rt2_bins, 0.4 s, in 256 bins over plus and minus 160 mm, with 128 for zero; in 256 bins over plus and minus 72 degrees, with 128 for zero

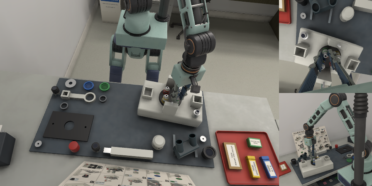R 437 216 142, 1 1 -100, 45 -89 -1, 23. Base. Camera 862 57 767, -56 -1 -83, -9 99 5

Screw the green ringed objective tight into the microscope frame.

0 128 127 128 128 128 75 221 128 128 128
